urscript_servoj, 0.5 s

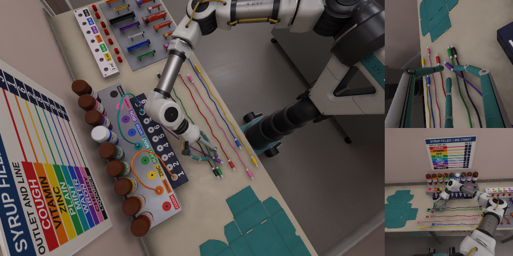R joints 70 43 -88 82 -58 73 -98, 470 -33 47, -36 60 -71, 42 -57 -70, 31, tips 0 -22 199, 19 11 200, -19 11 199. Torso joints 388. Base. Camera 624 -16 784, -18 -20 -96, -88 48 7
servoj([1.2179, 0.7551, -1.5345, 1.4226, -1.0051, 1.2809, -1.7144])
rq_move(210)
set_thumb([0.000, -0.022, 0.199])
set_index([0.019, 0.011, 0.200])
set_middle([-0.019, 0.011, 0.199])
set_torso([0.388])
set_base([0.000, 0.000, 0.0000])

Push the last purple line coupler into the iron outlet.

servoj([1.1947, 0.6968, -1.5608, 1.4280, -1.0348, 1.2382, -1.6414])
rq_move(211)
set_thumb([0.000, -0.021, 0.199])
set_torso([0.392])
set_base([0.000, 0.000, -0.0001])
